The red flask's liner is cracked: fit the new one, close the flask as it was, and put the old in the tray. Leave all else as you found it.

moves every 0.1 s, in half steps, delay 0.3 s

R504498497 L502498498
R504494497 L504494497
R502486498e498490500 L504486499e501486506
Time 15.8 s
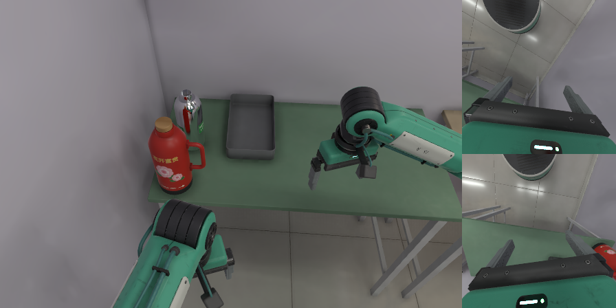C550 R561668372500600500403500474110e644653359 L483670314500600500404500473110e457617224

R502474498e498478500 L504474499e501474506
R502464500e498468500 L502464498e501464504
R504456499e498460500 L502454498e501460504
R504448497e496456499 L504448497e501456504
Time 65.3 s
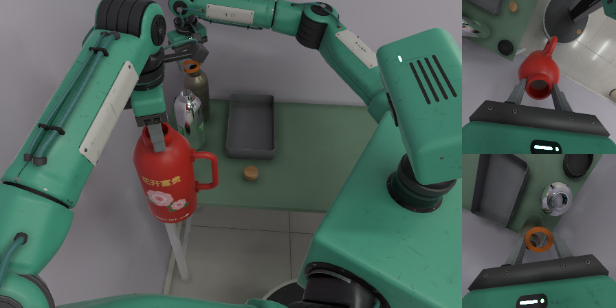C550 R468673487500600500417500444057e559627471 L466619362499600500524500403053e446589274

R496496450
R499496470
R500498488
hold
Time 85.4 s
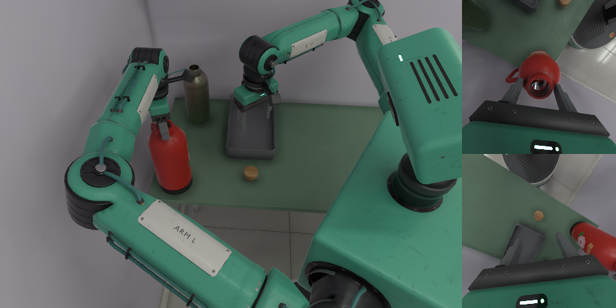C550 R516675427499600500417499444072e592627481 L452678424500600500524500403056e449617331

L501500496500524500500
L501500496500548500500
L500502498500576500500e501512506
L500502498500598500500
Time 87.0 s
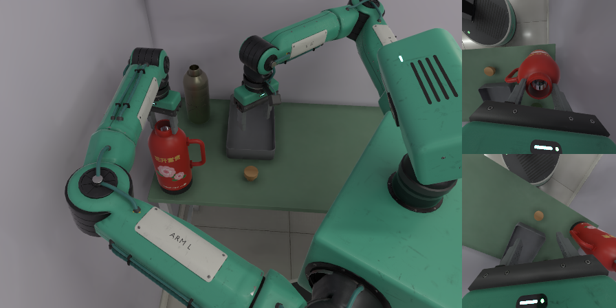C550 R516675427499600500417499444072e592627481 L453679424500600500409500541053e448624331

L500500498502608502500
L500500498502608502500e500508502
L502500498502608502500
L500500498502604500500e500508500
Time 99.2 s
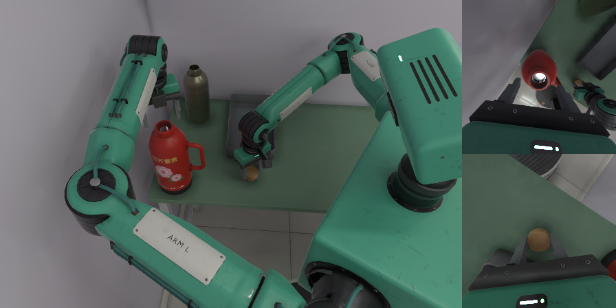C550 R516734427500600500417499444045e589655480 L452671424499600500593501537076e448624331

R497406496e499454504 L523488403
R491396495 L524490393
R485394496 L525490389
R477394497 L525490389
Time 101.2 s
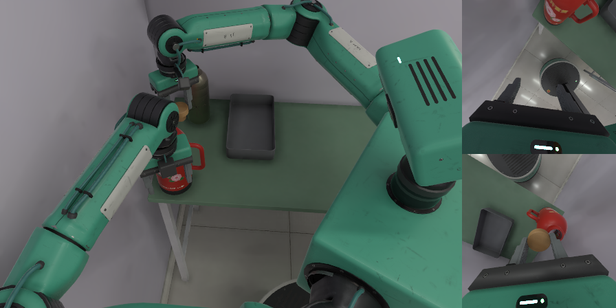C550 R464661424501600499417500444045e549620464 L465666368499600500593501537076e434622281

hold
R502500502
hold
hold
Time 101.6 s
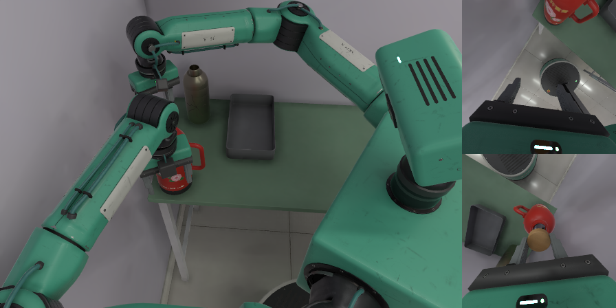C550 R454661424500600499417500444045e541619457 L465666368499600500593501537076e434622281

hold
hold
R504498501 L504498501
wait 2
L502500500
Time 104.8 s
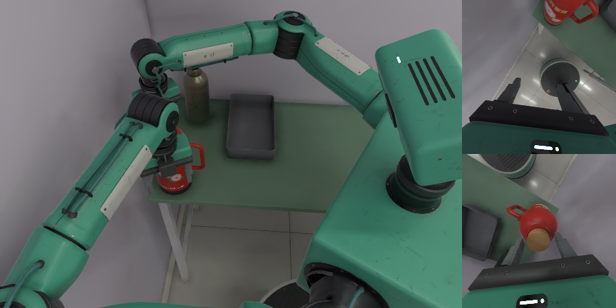C550 R453675425500600500417500444066e540626458 L465666368499600500593501537076e434622281

R515456554
R519474580
R523492594
R524502600
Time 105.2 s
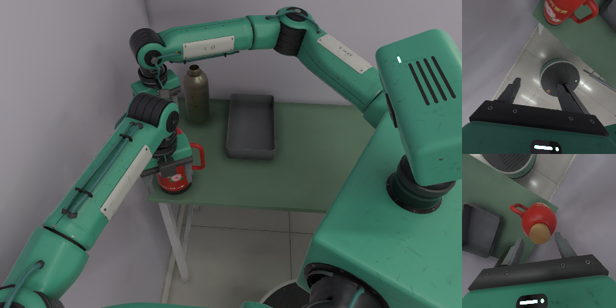C550 R454668427499600500417499444066e541623459 L465666368499600500593501537076e434622281

R521506598
R523510596
R523512596
R521514596
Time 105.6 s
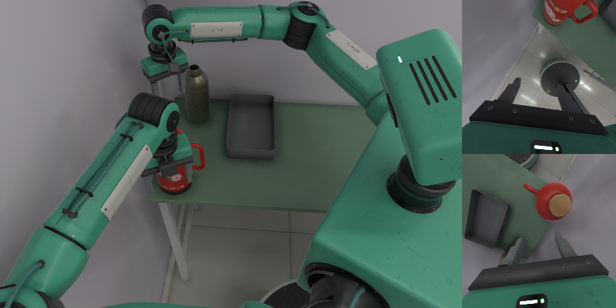C550 R458665447499600500417499444066e549623464 L465666368499600500593501537076e434622281

R521516596502500500500
R523516596
R523514596
R520512590
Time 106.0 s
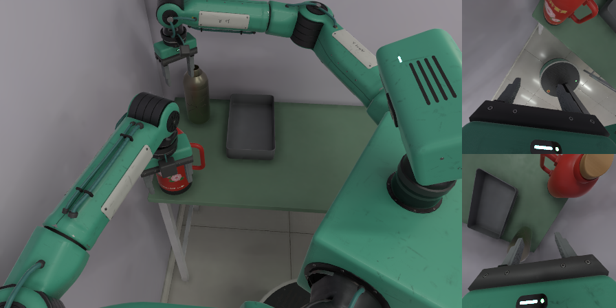C550 R463668469500600499417499444066e556625469 L465666368499600500593501537076e434622281

R519512580
R515508560
R510506541
R505502519
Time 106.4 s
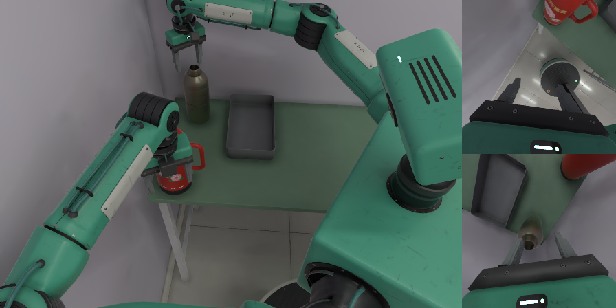C550 R468672490500600500417500444066e558628471 L465666368499600500593501537076e434622281

hold
hold
hold
hold
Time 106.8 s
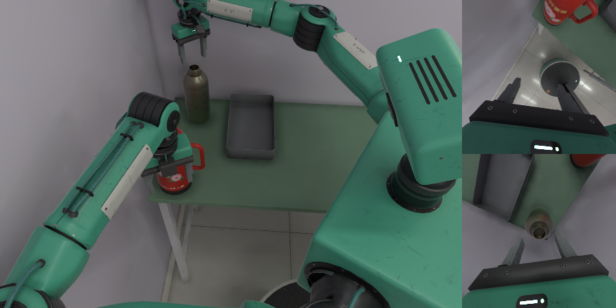C550 R470674500500600500417500444066e558629471 L465666368499600500593501537076e434622281

hold
R501496496
hold
hold
hold
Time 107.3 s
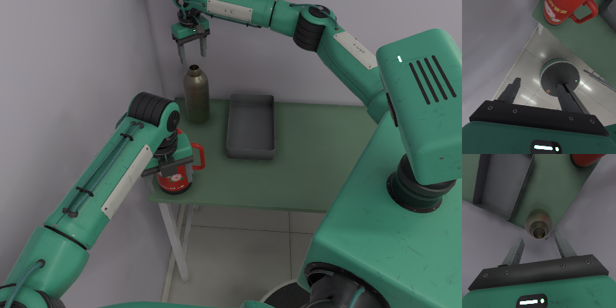C550 R470674500500600500417500444066e558629471 L465666368499600500593501537076e434622281

R502514498500500500492
R500530500
R500542500
R502544498e496518499
R504538497e496514499
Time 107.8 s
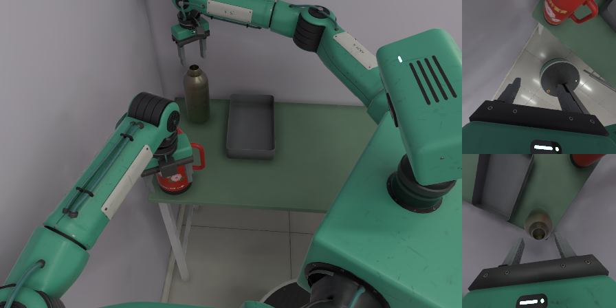C550 R470676500500600500417500444058e558629471 L465666368499600500593501537076e434622281

R502522500
R502510500
hold
hold
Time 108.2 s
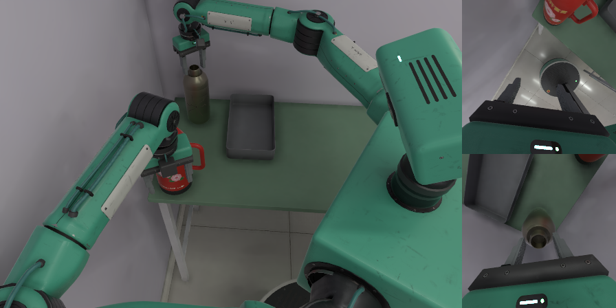C550 R469685500500600500417500444058e558633471 L465666368499600500593501537076e434622281

R502498498500500500473
hold
hold
hold
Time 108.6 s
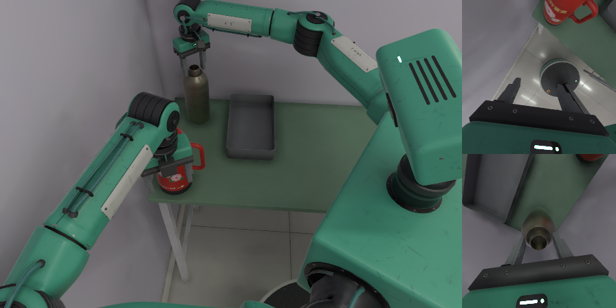C550 R469686500500600500417500444056e558633471 L465666368499600500593501537076e434622281

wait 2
R504478497
R504454497
R507424495
R519410489
R552426480
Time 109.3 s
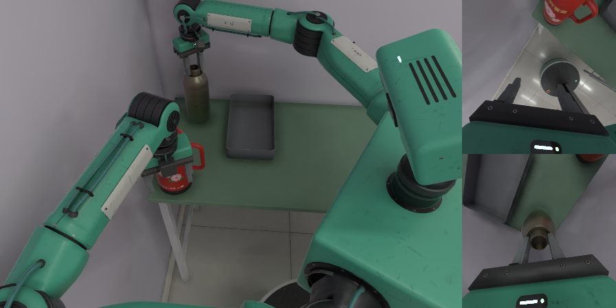C550 R469685500500600500417500444037e558633471 L465666368499600500593501537076e434622281

R583456471
R600480466
R602494464
R602500464
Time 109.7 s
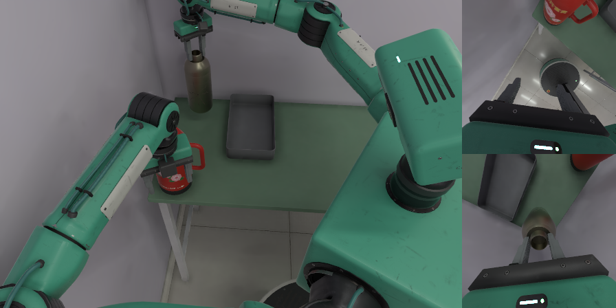C550 R474669498500600500417500444037e564626473 L465666368499600500593500537076e434622281

R601500462
R597498463e589504510
R590498466e584504505
R571498473e563508502
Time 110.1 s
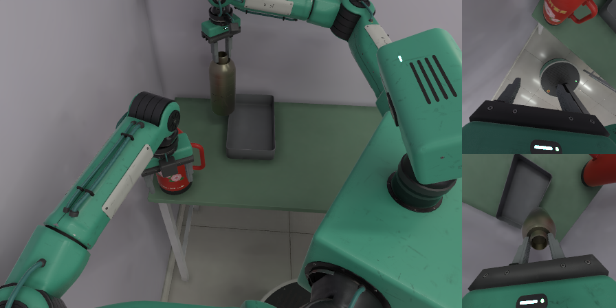C550 R496667491499600500417500444037e588627480 L465666368499600500593501537076e434622281

R548500482e540506500
R523500490
hold
hold
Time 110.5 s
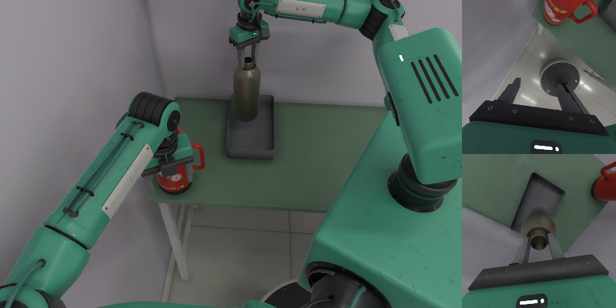C550 R515667484499600500417500444037e607628482 L465666368499600500593501537076e434622281

hold
R501514496
R501534496
R502552498
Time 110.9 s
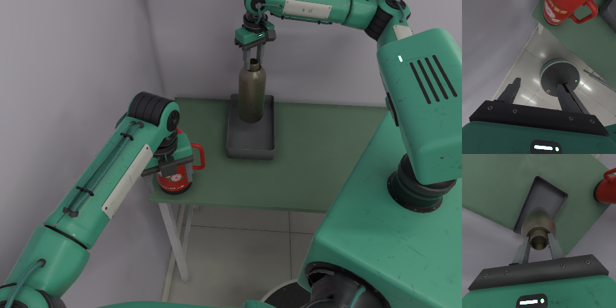C550 R518668483500600500417500444037e610629481 L465666368499600500593501537076e434622281

R500560498
R501550496
R501530496
R501516496
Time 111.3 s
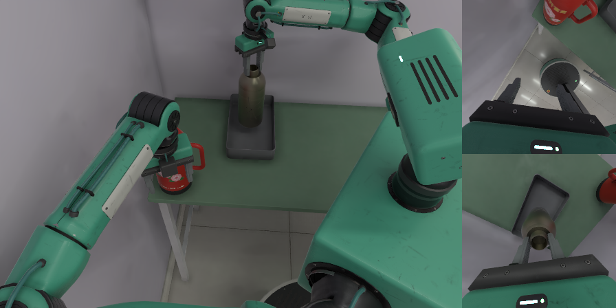C550 R518675483499600500417500444037e611631482 L465666368499600500593501537076e434622281

R502508498
R502502498
hold
hold
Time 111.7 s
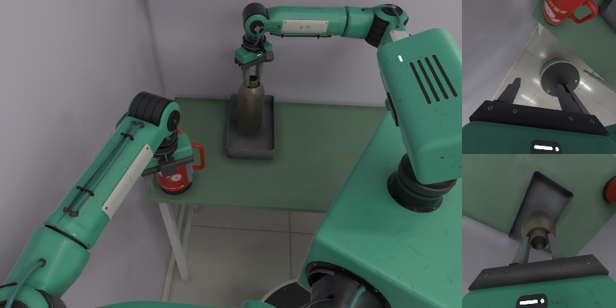C550 R518684483500600500417500444037e611634482 L465666368499600500593501537076e434622281

R500498498
R502498498500500500540
R502496498500500500540
R501496496500500500532
hold
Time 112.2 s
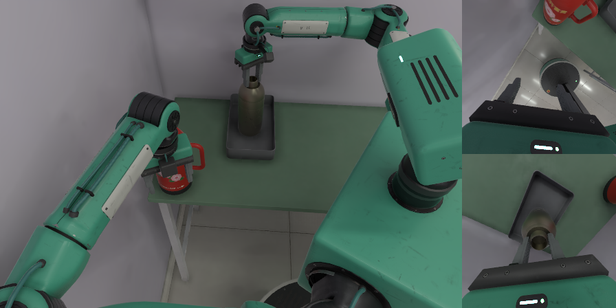C550 R518685483500600500417500444037e611635482 L465666368499600500593501537076e434622281

R500494498
R500480498
R503460495
R512438486e500474498
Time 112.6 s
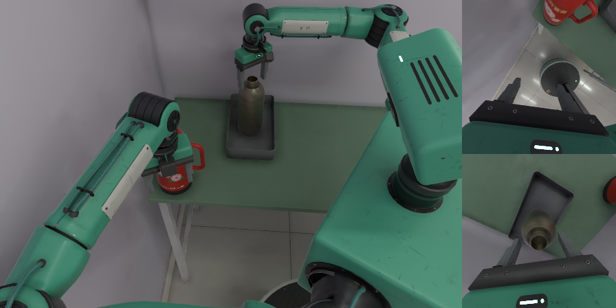C550 R518684483500600500417500444079e611635482 L465666368499600500593501537076e434622281

R522426472
R539434453
R553450437
R558464432
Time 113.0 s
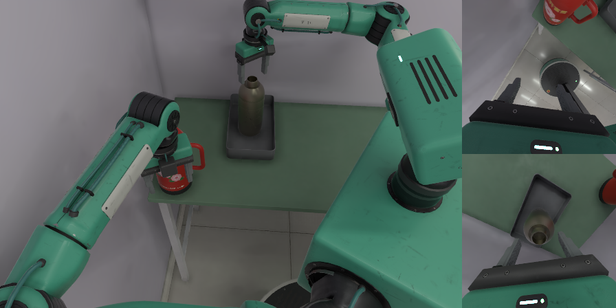C550 R519677482500600500417500444079e612631482 L465666368499600500593501537076e434622281

R555476435
R542484447
R529488463
R515494481
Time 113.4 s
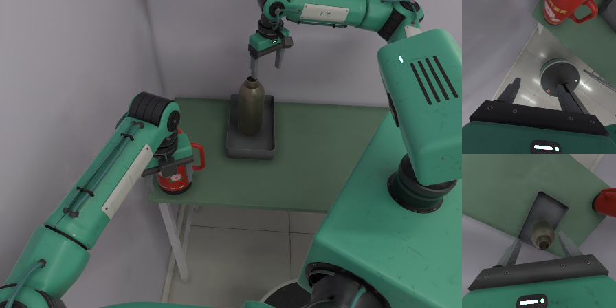C550 R529665470499600500417500444079e620629480 L465666368499600500593501537076e434622281

hold
R501498496
hold
hold
